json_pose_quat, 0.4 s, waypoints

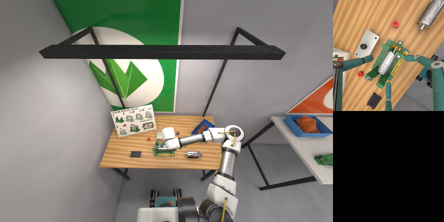R 480 -24 202, 24 0 -97, -97 4 -24, 88, tips 0 -50 200, 44 25 200, -44 25 200. Base. Camera 60 -5 1111, 66 -1 -76, -2 -100 0
{"arm": {"position": [0.480, -0.024, 0.202], "rotation": [0.084, -0.689, 0.715, -0.084], "gripper": 0.088, "thumb": [0.000, -0.050, 0.200], "index": [0.044, 0.025, 0.200], "middle": [-0.044, 0.025, 0.200]}, "base": [0.000, 0.000, 0.000]}

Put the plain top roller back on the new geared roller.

{"arm": {"position": [0.446, -0.196, 0.159], "rotation": [0.031, -0.693, 0.720, -0.028], "index": [0.043, 0.024, 0.200]}}
